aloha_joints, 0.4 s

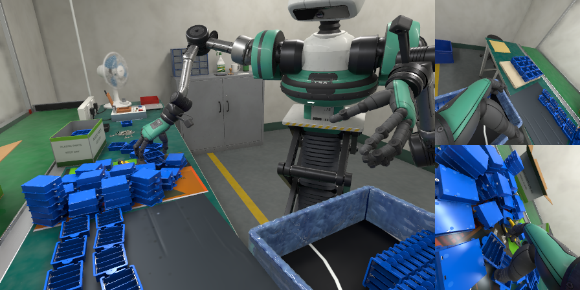R joints 20 108 -44 120 -145 52 -101, 393 -533 807, -13 -31 -94, 89 -46 3, 78, tips 15 1 124, 24 93 126, 6 93 125, -10 40 66, -22 39 59. L joints 35 19 -9 124 28 -88 86, 563 116 1012, 35 -77 -54, -82 -53 23, 96, tips 15 12 123, 21 -106 124, 4 -106 125, -13 -107 122, -28 -104 102. Torso joints 206. Camera 1082 130 1171, -82 -46 -35, -47 88 -4
[0.618, 0.324, -0.158, 2.165, 0.490, -1.528, 1.495, 1.00, 0.015, 0.012, 0.123, 0.021, -0.106, 0.124, 0.004, -0.106, 0.125, -0.013, -0.107, 0.122, -0.028, -0.104, 0.102, 0.341, 1.887, -0.774, 2.101, -2.538, 0.913, -1.770, 0.81, 0.015, 0.001, 0.124, 0.024, 0.093, 0.126, 0.006, 0.093, 0.125, -0.010, 0.040, 0.066, -0.022, 0.039, 0.059, 0.206]

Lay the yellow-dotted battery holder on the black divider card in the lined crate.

[0.618, 0.324, -0.158, 2.165, 0.490, -1.527, 1.495, 1.00, 0.015, 0.012, 0.123, 0.021, -0.106, 0.124, 0.004, -0.106, 0.125, -0.013, -0.107, 0.122, -0.028, -0.104, 0.102, 0.311, 1.811, -0.789, 2.061, -2.623, 0.922, -1.739, 0.81, 0.015, 0.001, 0.124, 0.024, 0.094, 0.125, 0.006, 0.093, 0.125, -0.010, 0.040, 0.066, -0.021, 0.039, 0.059, 0.206]
